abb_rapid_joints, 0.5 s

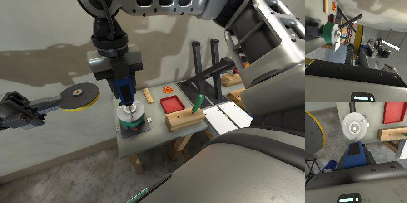R joints 113 32 -92 114 -69 92 -93, 350 -82 290, 1 -1 -100, -8 -100 1, 42. L joints 94 54 -119 91 17 62 -30, 444 109 260, -8 -100 0, 0 0 100, 13. Torso joints 470. Base. Head -30 48. Camera 107 -39 501, 58 -33 -74, -50 -87 0
T_ROB_R: MoveAbsJ [112.6,32.1,-91.8,114.3,-68.7,91.8,-93.0], vmax, fine, tool0;
T_ROB_R: g_MoveTo 41.8;
T_ROB_L: MoveAbsJ [94.1,53.7,-119.4,90.8,17.2,62.1,-29.7], vmax, fine, tool0;
T_ROB_L: g_MoveTo 13.3;
Set_torso [469.8];
Set_base [0.0,0.0,0.0];
Set_head [-29.9,47.9];

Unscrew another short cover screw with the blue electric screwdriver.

T_ROB_R: MoveAbsJ [111.6,32.5,-92.4,114.9,-69.6,90.6,-93.1], vmax, fine, tool0;
T_ROB_R: g_MoveTo 31.9;
T_ROB_L: MoveAbsJ [94.0,53.5,-119.3,90.5,17.4,62.3,-29.6], vmax, fine, tool0;
T_ROB_L: g_MoveTo 0.1;
Set_base [-0.1,0.0,0.0];
